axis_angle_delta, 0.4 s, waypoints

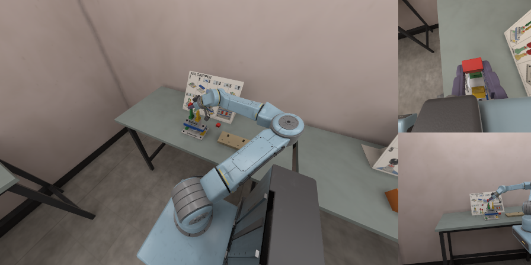R 312 -443 214, 82 -3 -58, -3 -100 0, 29. Camera -24 113 684, 31 -61 -73, -89 -45 0

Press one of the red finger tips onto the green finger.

position: -0.2 -0.1 -0.3; rotation: 0.72 0.69 -0.07 0.9; gripper: 0.0
